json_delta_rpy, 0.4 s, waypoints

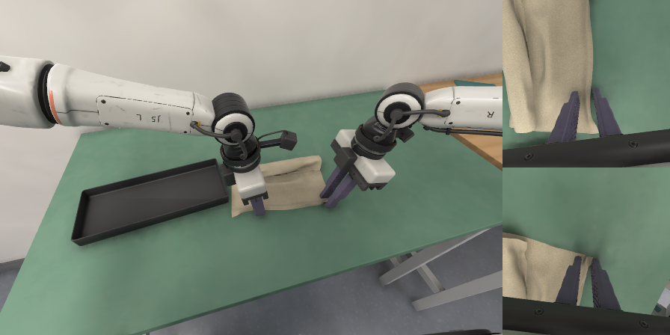R 418 -232 15, -1 19 -98, -99 -10 -1, 18. L 420 -56 15, 2 -18 -98, -99 -12 0, 24. Base. Camera 147 -9 452, 67 -8 -74, -11 -99 0

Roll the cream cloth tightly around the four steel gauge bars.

{"right": {"position": {"x": 7.2, "y": 0.3, "z": -2.9}, "rotation": {"roll": 0.0, "pitch": 0.3, "yaw": 0.0}, "grip": 0.03}, "left": {"position": {"x": 7.9, "y": 1.1, "z": -3.0}, "rotation": {"roll": 0.0, "pitch": 0.2, "yaw": 0.0}, "grip": 0.00}, "base": {"forward": 0.0, "left": -0.1, "turn_left": 0.0}}
